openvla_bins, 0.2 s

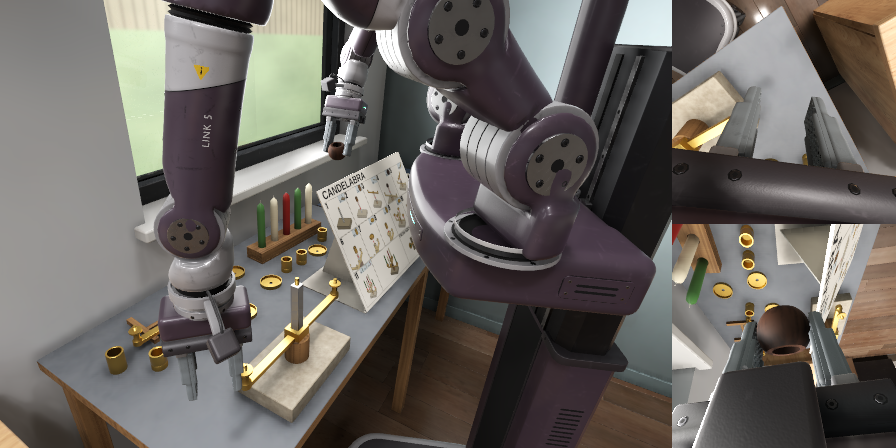R 3 -183 962, -21 97 11, 90 23 -37, 44. L -152 196 491, -5 90 44, -95 9 -29, 42. Base. Camera 582, 5 -90 -44

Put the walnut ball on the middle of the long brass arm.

126 145 94 128 110 117 93 128 128 128 128 128 128 114 128 128 128
